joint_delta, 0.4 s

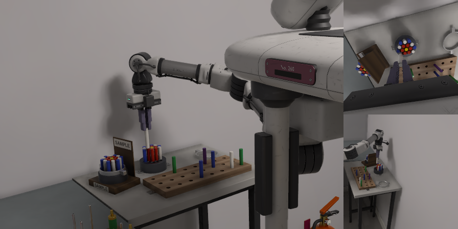R joints 17 108 -86 66 -75 101 -139, 821 191 166, -1 0 -100, 19 -98 0, 10. Torso joints 581. Camera -630 677 576, 90 -36 -24, -39 -92 -6

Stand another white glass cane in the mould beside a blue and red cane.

R508483493518490482506490
